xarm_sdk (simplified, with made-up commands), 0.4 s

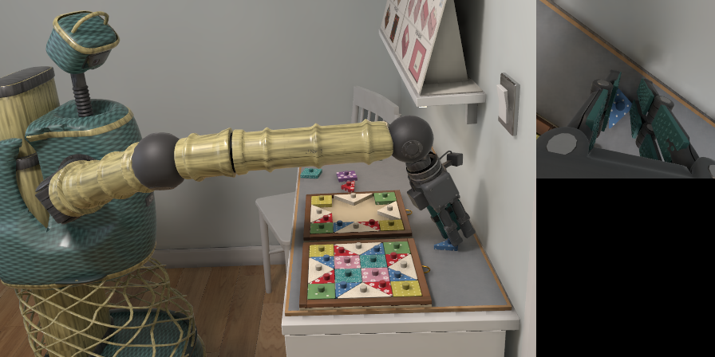R 1035 -451 48, 40 18 -90, 42 -91 0, 25. Base. Camera 904 -1588 629, -19 91 -37, 98 17 -9
arm.set_servo_cartesian([1034.9, -450.8, 48.2, -180.0, -26.0, 24.8])
arm.set_gripper_position(187)
base.move(0.0, 0.0, 0.0)

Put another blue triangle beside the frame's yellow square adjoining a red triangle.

arm.set_servo_cartesian([1035.6, -449.4, 46.5, -180.2, -25.9, 24.9])
